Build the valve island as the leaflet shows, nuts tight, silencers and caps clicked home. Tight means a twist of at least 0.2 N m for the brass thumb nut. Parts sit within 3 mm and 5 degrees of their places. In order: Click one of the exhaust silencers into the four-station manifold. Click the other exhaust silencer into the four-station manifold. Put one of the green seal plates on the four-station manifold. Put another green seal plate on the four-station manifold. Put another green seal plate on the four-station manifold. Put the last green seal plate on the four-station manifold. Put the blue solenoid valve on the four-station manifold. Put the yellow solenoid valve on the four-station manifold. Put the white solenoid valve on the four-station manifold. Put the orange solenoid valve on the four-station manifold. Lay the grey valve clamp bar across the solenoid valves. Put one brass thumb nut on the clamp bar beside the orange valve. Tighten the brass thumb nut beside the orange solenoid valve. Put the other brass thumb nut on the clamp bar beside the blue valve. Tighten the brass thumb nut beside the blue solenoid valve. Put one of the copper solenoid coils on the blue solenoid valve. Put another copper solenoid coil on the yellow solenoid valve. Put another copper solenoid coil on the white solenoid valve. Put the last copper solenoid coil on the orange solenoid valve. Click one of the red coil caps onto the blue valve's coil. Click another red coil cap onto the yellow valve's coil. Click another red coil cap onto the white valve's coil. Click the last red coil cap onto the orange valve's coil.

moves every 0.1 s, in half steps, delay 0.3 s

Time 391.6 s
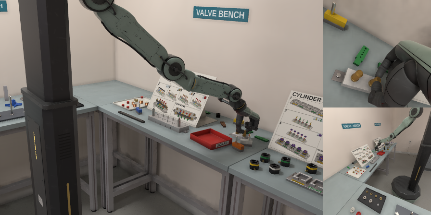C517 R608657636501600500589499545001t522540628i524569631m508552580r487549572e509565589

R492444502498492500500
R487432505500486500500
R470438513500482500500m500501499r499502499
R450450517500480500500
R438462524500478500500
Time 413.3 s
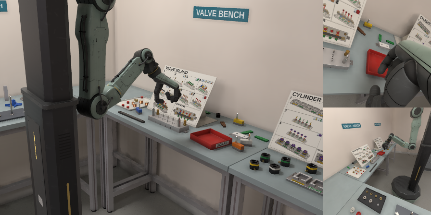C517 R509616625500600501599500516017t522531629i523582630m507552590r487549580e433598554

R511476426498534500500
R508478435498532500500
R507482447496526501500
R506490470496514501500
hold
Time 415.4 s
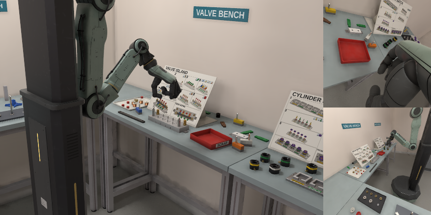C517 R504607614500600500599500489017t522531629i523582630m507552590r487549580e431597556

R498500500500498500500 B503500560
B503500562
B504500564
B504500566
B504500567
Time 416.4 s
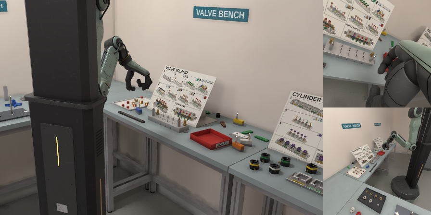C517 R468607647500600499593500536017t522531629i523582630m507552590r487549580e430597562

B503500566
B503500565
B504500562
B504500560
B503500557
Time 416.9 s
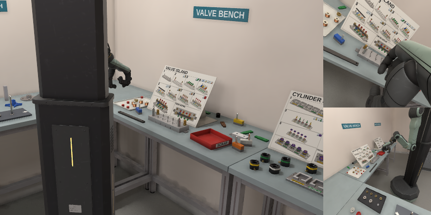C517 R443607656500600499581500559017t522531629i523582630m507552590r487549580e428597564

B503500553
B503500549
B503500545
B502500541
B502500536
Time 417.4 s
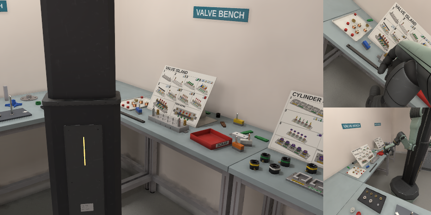C517 R420607659500600500566500575017t522531629i523582630m507552590r487549580e426597566

B502500531
B502500526
B501500521
R502500502 B501500515
B501500509
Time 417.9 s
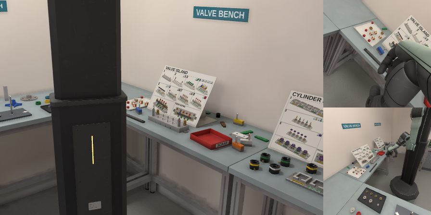C517 R406607659500600500555500584017t522531629i523582630m507552590r487549580e424597567

B500500504
B503500501
B509500500
R498500502500502500500 B516500500
B523500500
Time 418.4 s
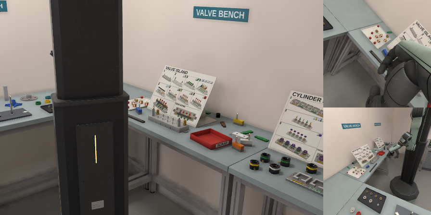C517 R401607658500600500551500586017t522531629i523582630m507552590r487549580e424597568

B530500500
B536500501
B542500501
B547500501
B551500501
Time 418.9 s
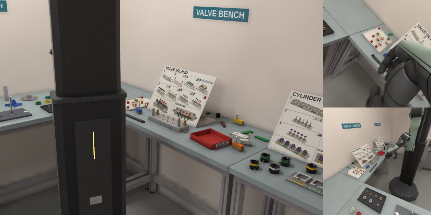C517 R397607669500600500552500585017t522531629i523582630m507552590r487549580e418597581

B555500501
B559500500
B561500500
B562500500
B563500500
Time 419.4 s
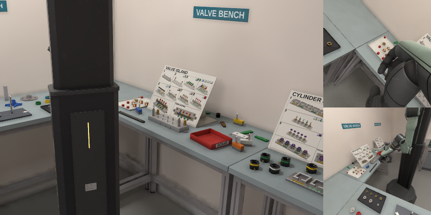C517 R386607695500600500552500586017t522531629i523582630m507552590r487549580e407597608

B563500500
B562500500
B561500500
B559500500
B555500500
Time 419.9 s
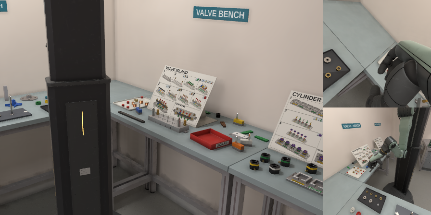C517 R373607727500600500552500586017t522531629i523582630m507552590r487549580e394597639

B551500500
B546500501
B541500501
R502500498 B536500500
B530500500
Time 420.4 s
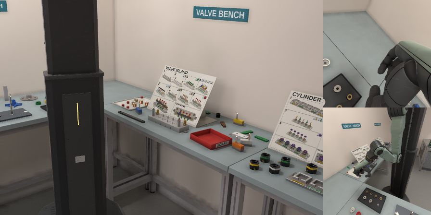C517 R361607756500600500552500586017t522531629i523582630m507552590r487549580e383597667

B523500500
B516500500
B509500500
hold
hold
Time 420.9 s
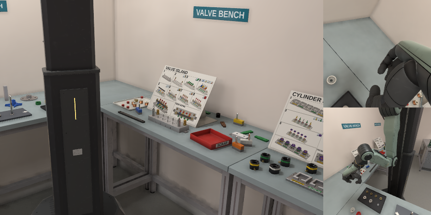C517 R355608771500600499552500586017t522531629i523582630m507552590r487549580e377597681

R523504503500508500500 B500500500
R549510510500518500500
R568514514500526500500
R583516515500530500500
R593518515500534500500
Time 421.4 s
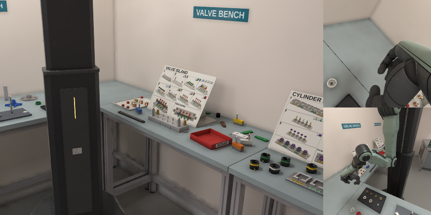C517 R358608773500600500555500583017t522531629i523582630m507552590r487549580e376597681

R598518516502536498500
R598518520502536498500
R598518520502536498500
R600518519501536496500
R600520517499536496500
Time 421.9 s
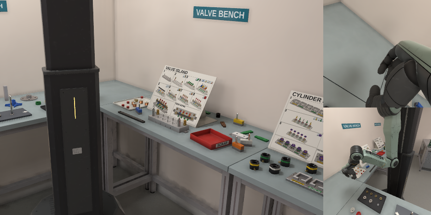C517 R382613777499600499577501563017t522531629i523582630m507552590r487549580e372598682

R598518518500536498500
R598518518502536498500
R598518520501536496500
R598518520499536496500
R598518518500536498500
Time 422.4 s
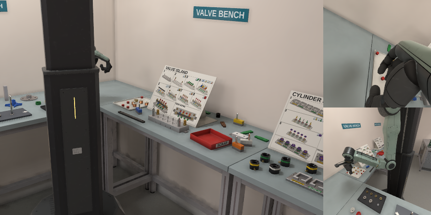C517 R409618782498600499594502534017t522531629i523582630m507552590r487549580e371598693

R600518517502536498500
R598518520501536496500
R598518520499536496500
R598518520500536498500
R600518517502536498500
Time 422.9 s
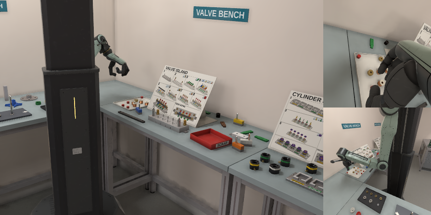C517 R436623787499600500600501500017t522531629i523582630m507552590r487549580e378596709

R598518518501536496500
R596516518499536496500
R594516518500534498500
R592516519502532498500
R583514517502530498500
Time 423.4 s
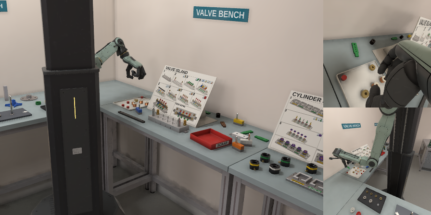C517 R463629791499600500594501466017t522531629i523582630m507552590r487549580e393589727

R575512514500528498500
R568510514500526498500
R562508511502522498500
R550508512502518498500
R528504506
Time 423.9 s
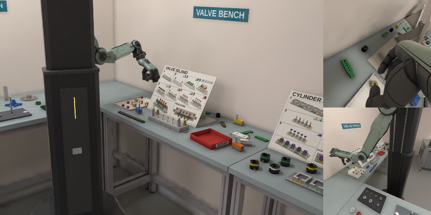C517 R487633796499600499581500441017t522531629i523582630m507552590r487549580e410576743

hold
hold
hold
hold
hold
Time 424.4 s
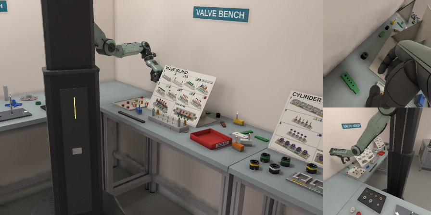C517 R496635797500600500574500433017t522531629i523582630m507552590r487549580e416569748

R500506500
R500516500e500516502
R500532500e500534502
R500546500e500542502
R500550500e500540502
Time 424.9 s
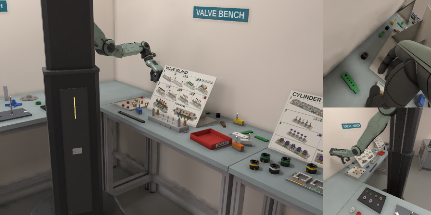C517 R495636797500600500574500433017t522531629i523582630m507552590r487549580e416570748

R500544500e500538502
R500538500e500538502
R498536500e500538500
R498536500e500538500
R500534500e500538500
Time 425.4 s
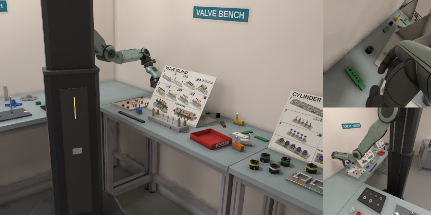C517 R495648797500600500574500433017t522531629i523582630m507552590r487549580e416581748

R500526500e500540500
R500514498e500528498
Re500510500
hold
R500500500
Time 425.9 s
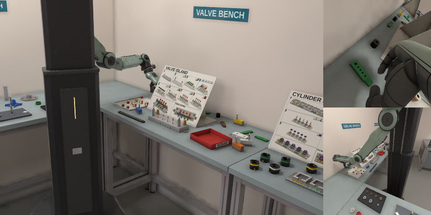C517 R495657797500600500574500433017t522531629i523582630m507552590r487549580e416591748

hold
R500502500
R506516499
R512534497
R512540497500502500500
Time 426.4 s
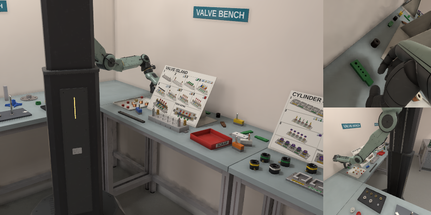C517 R495657797500600500574500433017t522531629i523582630m507552590r487549580e416590748

R506536501
R502522502
hold
Ri500500501
hold
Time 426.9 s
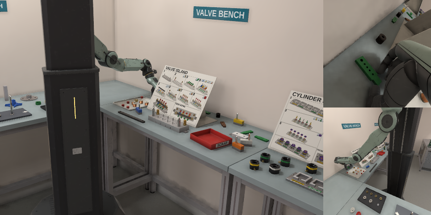C517 R498665797500600500573500432017t522531629i523582630m507552590r487549580e419586751

Rt500501500i500499501
Rt500505500i500496501
hold
Ri500495500
Ri501495500
Rt500501499i501495500
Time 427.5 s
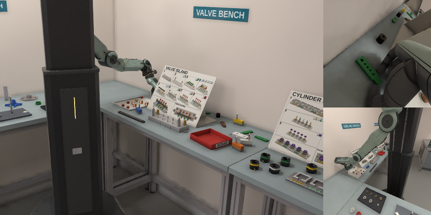C517 R498665797501600500573499432013t522534629i523580630m507552590r487549580e419586750

Rt500502500i500496501
Rt500503500i500496501
Rt500503500i500496501
Rt500503500i501495500
Rt500499499i500499499
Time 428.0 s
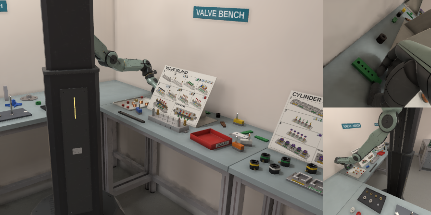C517 R498665797501600500573499432006t522537629i524573630m507552590r487549580e419586750

Rt500502498i500498498m500500498r500500498
Rt501505497i501496497m501500496r500500496
Rt501506498i501495498
Rt501506498i501494498m500500496r500500496
Rm500500496r500500497
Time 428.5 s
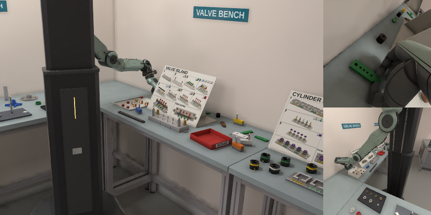C517 R498665797500600500573500432004t522538628i524570629m508552589r487549578e419587750

Rt501506498i501494498m500500496r500500497
Rm500500496r500501497
Rm500500496r500501497
R500500500
R498484498m500501497r500501497
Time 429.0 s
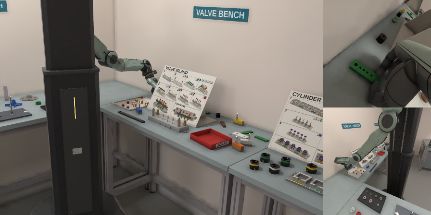C517 R498665797500600500573500432003t522539628i525570630m508552582r487549573e419586750

R495462495
R485454487
R474456475t501507498i501493498m500501499r500501499
R467460468500502500500
R457470460
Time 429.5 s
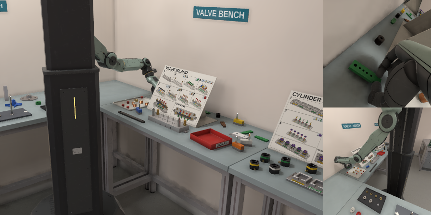C517 R497660796500600500573500432003t522539628i525569630m508553577r487551568e416591747

R444482451498502502500
R435488445
R427494436498502500500
R421500429
R420502425498502500500
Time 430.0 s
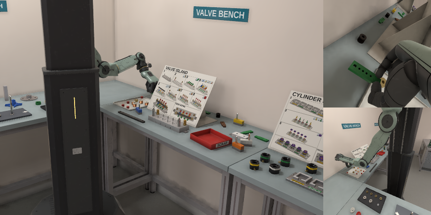C517 R485651786500600501573500431003t522539629i525569631m508554576r487551568e404604735

R426498422498504502500
R438494413
R457490405
R480486398498502500500
R502480397498504500500
